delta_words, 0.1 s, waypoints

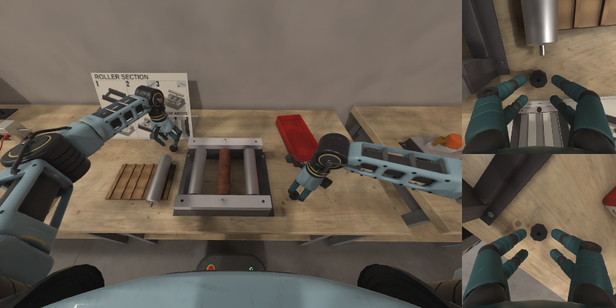R 244 514 233, -1 100 1, 68 0 73, 36, tips 19 -26 131, 19 26 131, -19 26 131, -19 -26 131. L -274 519 467, 0 100 0, -100 0 9, 37, tips 19 26 131, 19 -27 131, -19 -26 131, -19 26 131. Base. Head 0 53. Camera 585, 0 80 60, 100 0 0

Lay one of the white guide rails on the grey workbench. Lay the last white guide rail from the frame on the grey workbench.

R left 2 up 47 ccw 6 open 3t500497500i500503500m500503500r500497500 L right 1 up 44 cw 10 open 3t500503500i500497500m500497500r500503500 B500500500 E498499
